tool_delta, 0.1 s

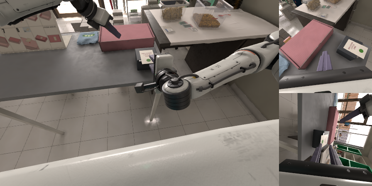R 58 298 373, -12 36 93, -5 -93 36, 32. L -115 269 552, 41 77 49, 77 0 -64, 0. Base. Head -10 56. Camera 1218, 0 83 56, 100 0 0

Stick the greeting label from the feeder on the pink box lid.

R500484506484500500500 L500500500500500500504 B500500500
